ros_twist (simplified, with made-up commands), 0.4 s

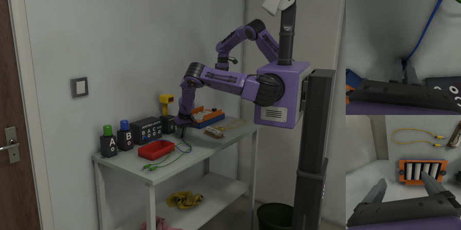R 505 -432 1103, 0 0 -100, 0 100 0, 94. L 574 3 866, 27 -17 -95, 54 84 0, 12. Camera -238 1514 1479, 48 -83 -28, -87 -49 -1

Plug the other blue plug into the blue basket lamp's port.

right_twist: {linear: {x: 0.000, y: 0.000, z: 0.000}, angular: {x: 0.00, y: 0.00, z: 0.00}}
right_gripper: {position: 0.094}
left_twist: {linear: {x: -0.002, y: 0.011, z: 0.072}, angular: {x: 0.00, y: 0.00, z: 0.01}}
left_gripper: {position: 0.000}
